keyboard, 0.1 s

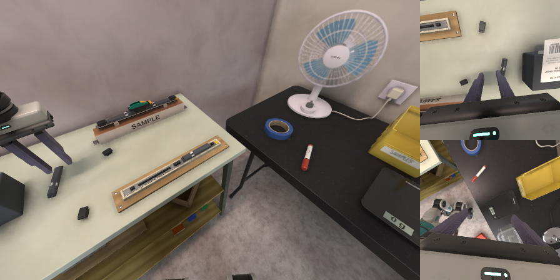R 471 138 217, 0 100 0, 100 0 5, 128. L -424 361 255, 1 100 0, -78 1 -63, 36. Base. Camera 438, 0 72 69, 100 0 0

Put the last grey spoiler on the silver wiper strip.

L> a14 f8 s3 e4
